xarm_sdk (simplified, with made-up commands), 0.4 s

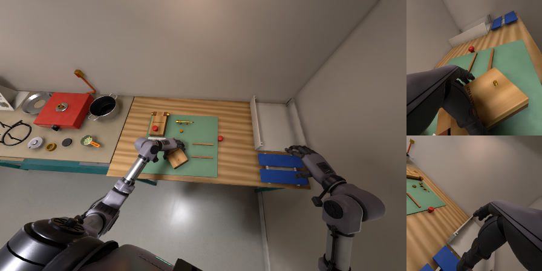R 500 -276 1148, 28 19 -94, 77 54 34, 96, tips 15 -12 123, 26 105 124, 5 106 125, -16 106 122, -40 102 103. L 403 292 901, -5 -14 -99, -81 58 -4, 96, tips 15 22 118, 26 -108 123, 5 -108 124, -16 -108 121, -40 -101 104. Base. Camera 217 24 1720, 40 17 -90, 38 -92 0
right.set_servo_cartesian([499.8, -276.3, 1147.8, 160.1, 0.2, 125.2])
right.set_gripper_position(850)
right.move_thumb(15.0, -12.1, 123.1)
right.move_index(25.9, 105.5, 124.4)
right.move_middle(5.0, 106.4, 125.3)
right.move_ring(-16.1, 106.2, 121.7)
right.move_little(-39.7, 102.0, 103.2)
left.set_servo_cartesian([402.8, 292.3, 901.3, -177.6, -8.1, -126.1])
left.set_gripper_position(850)
left.move_thumb(15.2, 21.6, 117.7)
left.move_index(26.2, -108.4, 123.0)
left.move_middle(5.0, -107.9, 124.3)
left.move_ring(-16.2, -107.6, 120.7)
left.move_little(-39.5, -101.1, 103.6)
base.move(0.0, 0.0, 0.0)

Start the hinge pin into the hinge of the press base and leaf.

right.set_servo_cartesian([499.9, -276.3, 1147.9, 160.1, 0.2, 125.2])
right.move_thumb(15.0, -12.0, 123.1)
right.move_index(25.9, 105.4, 124.4)
right.move_ring(-16.1, 106.2, 121.8)
left.set_servo_cartesian([402.8, 293.7, 911.5, -177.6, -8.2, -126.0])
left.move_thumb(14.8, 19.4, 118.7)
left.move_index(27.1, -111.8, 120.5)
left.move_middle(5.0, -113.4, 121.8)
left.move_ring(-17.1, -112.8, 118.5)
left.move_little(-41.5, -109.5, 98.2)
base.move(0.0, 0.1, 0.0)
